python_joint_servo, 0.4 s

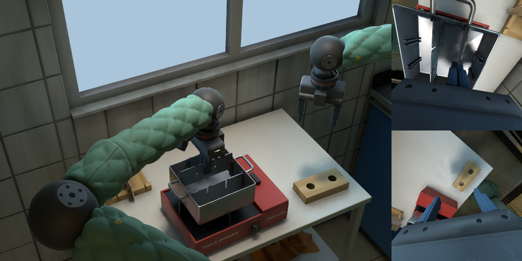R joints 132 30 -122 108 -57 73 -80, 705 -69 1063, 0 0 -100, -61 -79 0, 80. L joints 128 50 -124 114 110 -78 153, 701 258 993, -1 1 -100, 99 14 0, 2. Torso joints 538. Camera -254 630 1985, 72 -26 -64, -35 -94 -1
right.servo_j([2.312, 0.522, -2.136, 1.881, -1.000, 1.278, -1.400])
right.gripper.move(0.080)
left.servo_j([2.236, 0.865, -2.171, 1.983, 1.923, -1.360, 2.663])
left.gripper.move(0.002)
torso.move(0.538)

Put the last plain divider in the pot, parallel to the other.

left.servo_j([2.222, 0.866, -2.174, 1.989, 1.910, -1.347, 2.670])
left.gripper.move(0.000)
